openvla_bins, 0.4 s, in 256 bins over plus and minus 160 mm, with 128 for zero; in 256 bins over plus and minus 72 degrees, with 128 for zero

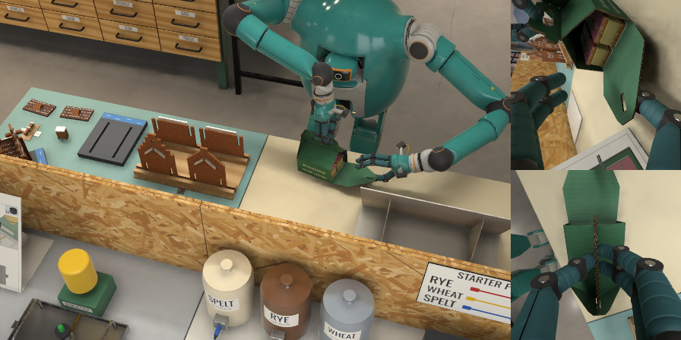R 232 -102 2000, 17 76 63, -55 60 -58, 0, tips 0 -8 145, 12 9 146, -12 9 147. L 346 2 1996, -88 14 46, 46 51 72, 70, tips 0 44 145, 12 -43 146, -12 -42 146. Base. Camera 2454, -3 -65 -76

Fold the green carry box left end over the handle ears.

134 135 130 132 123 132 0 128 128 128 128 128 128 128 128 128 110 101 117 131 117 137 141 128 128 128 128 128 128 128 128 128 128 128 128
